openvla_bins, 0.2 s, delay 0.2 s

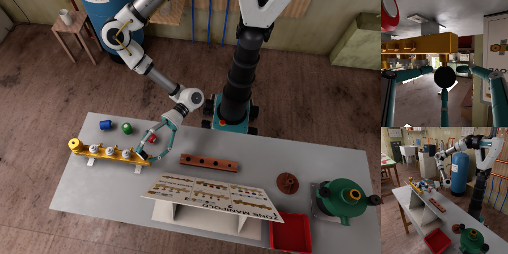R -176 96 883, -63 73 -26, 62 27 -73, 56, tips 0 -34 199, 30 18 200, -29 17 200. Base. Camera 947, -2 -45 -89

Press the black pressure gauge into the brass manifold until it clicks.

137 120 130 133 130 127 82 128 128 128 128 128 128 128 128 128 128 128 128
